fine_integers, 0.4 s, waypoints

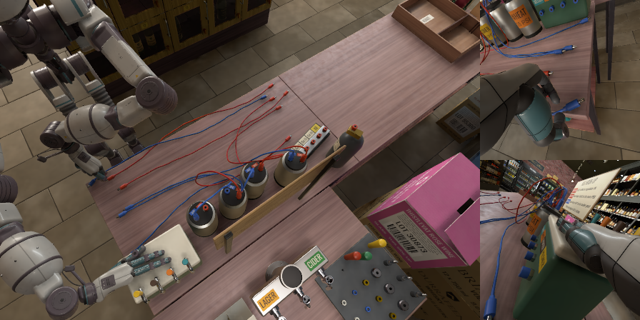R 980 -95 110, 9 45 -89, 21 86 46, 36, tips 74 128 91, 37 178 118, 6 191 125. L 494 -103 13, 2 -15 -99, -85 -52 6, 10, tips 24 -37 133, 26 -80 135, 9 -54 92. Base. Camera 1188 134 1184, -30 27 -91, 58 81 4
98004,-9535,11043,3544,30008,7320,3587,7400,12796,9100,3717,17763,11841,588,19083,12453,49387,-10340,1256,26329,-14792,1364,1007,2414,-3652,13316,2594,-8003,13525,889,-5396,9235,0,0,0

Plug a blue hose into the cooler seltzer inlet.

98049,-9814,8443,3410,29800,7365,3382,7611,12588,9303,3720,17418,12238,695,18666,12890,49829,-10412,-144,26302,-14796,1348,1006,2397,-3599,13309,2519,-7992,13498,889,-5398,9248,-7,-43,0
